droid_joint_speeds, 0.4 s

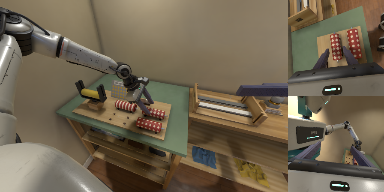R joints 50 34 -22 100 -42 88 -53, 354 -68 370, -44 90 -7, 89 44 8, 128. L joints -51 130 30 104 -60 32 -52, 526 250 90, 32 -34 -88, -94 -22 -26, 59. Torso joints 308. Camera 143 46 509, 67 42 -62, 53 -85 0

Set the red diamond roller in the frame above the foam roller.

[0.00, 0.00, 0.00, 0.00, 0.00, 0.00, 0.00, 0.00, -0.25, 0.15, 0.04, -0.12, -0.01, -0.18, 0.02, 0.54, 0.000]
